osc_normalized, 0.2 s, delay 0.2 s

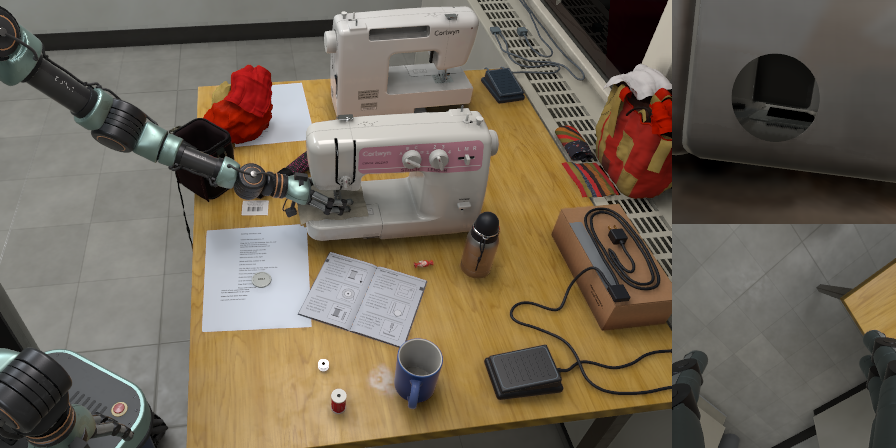R 656 -238 1123, 0 0 -100, 0 100 0, 126, tips 0 -75 146, 12 74 147, -12 74 147. L 631 620 940, 79 55 -28, -59 80 -10, 84, tips 0 59 145, 12 -43 147, -12 -43 147. Camera 1112 -395 1984, -31 63 -72, 89 46 2

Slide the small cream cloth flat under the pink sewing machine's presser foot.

[0.000, 0.000, 0.000, 0.000, 0.000, 0.000, -1.00, 0.000, 0.000, 0.000, 0.000, 0.000, 0.000, 0.000, 0.000, 0.000, 0.000, 0.000, 0.000, 0.000, 0.000, 0.000, -0.33, 0.000, 0.000, 0.000, 0.000, 0.000, 0.000, 0.000, 0.000, 0.000]
